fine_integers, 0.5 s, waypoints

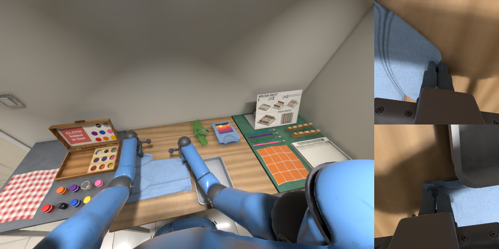R 518 -73 15, 0 0 -100, -100 -1 0, 7. L 617 236 14, 0 -1 -100, 100 0 0, 6. Base. Camera 107 -15 845, 67 -12 -74, -18 -98 0
51837,-7337,1450,-22239,22108,-8,715,61723,23629,1440,22127,22229,-69,578,0,0,0

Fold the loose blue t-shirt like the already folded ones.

51328,-7343,1131,-22309,22179,36,383,61092,23572,1003,22166,22270,-91,255,-8,3,2
